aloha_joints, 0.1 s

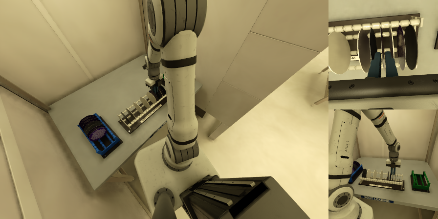R joints 10 18 123 1 40 -30, 475 -70 119, -1 1 -100, 34 -94 -1, 8. Torso joints 484. Camera -14 117 682, 48 -25 -84, -46 -89 0
[0.172, 0.310, 2.144, 0.015, 0.697, -0.526, 0.07, 0.484]

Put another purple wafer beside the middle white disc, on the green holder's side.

[0.169, 0.300, 2.138, 0.013, 0.712, -0.522, 0.08, 0.484]
